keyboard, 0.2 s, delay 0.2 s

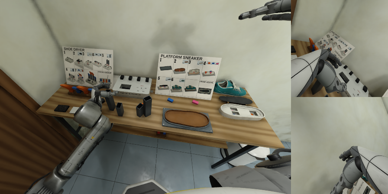R 347 68 433, -42 30 86, 89 -4 45, 104, tips 9 -10 133, 25 112 135, 7 113 135, -11 113 131. L -190 426 466, 57 39 72, 78 1 -62, 57, tips 13 -14 134, 26 -87 135, 7 -88 135, -11 -43 71. Base. Camera 632, 0 73 69, 100 0 0

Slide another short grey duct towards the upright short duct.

L> d12 r6 s4 k2 e7 j3 x1
